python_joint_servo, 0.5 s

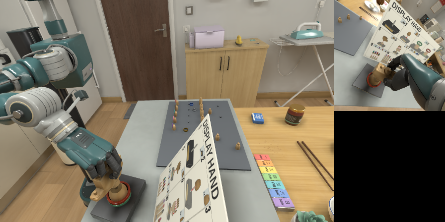R joints 90 120 -87 115 79 -57 20, 324 -549 153, 0 0 -100, 93 -37 0, 23, tips 15 28 124, 23 66 125, 6 66 125, -10 43 56, -22 41 51. Torso joints 652. Base. Camera 498 -838 513, -1 83 -55, 100 -5 -9
arm.servo_j([1.566, 2.102, -1.512, 2.007, 1.386, -1.001, 0.342])
arm.gripper.move(0.023)
arm.move_thumb(0.015, 0.028, 0.124)
arm.move_index(0.023, 0.066, 0.125)
arm.move_middle(0.006, 0.066, 0.125)
arm.move_ring(-0.010, 0.043, 0.056)
arm.move_little(-0.022, 0.041, 0.051)
torso.move(0.652)
base.move(0.000, 0.000, 0.000)

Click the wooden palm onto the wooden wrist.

arm.servo_j([1.562, 2.099, -1.536, 2.000, 1.387, -0.975, 0.329])
arm.gripper.move(0.008)
arm.move_thumb(0.017, 0.045, 0.119)
arm.move_index(0.022, 0.056, 0.122)
arm.move_middle(0.006, 0.058, 0.122)
arm.move_ring(-0.010, 0.042, 0.056)
arm.move_little(-0.020, 0.041, 0.052)
